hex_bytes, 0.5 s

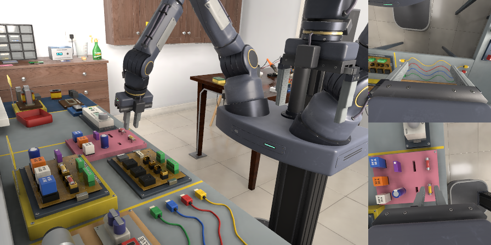R -168 342 887, -17 95 24, 81 0 58, 24. L 238 150 509, 0 100 0, 60 0 -80, 110. Base. Camera 414, 1 35 94, 100 -3 0

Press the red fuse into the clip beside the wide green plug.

AD27FA9BF7FB9667FEC8E800800800800800800000800800800
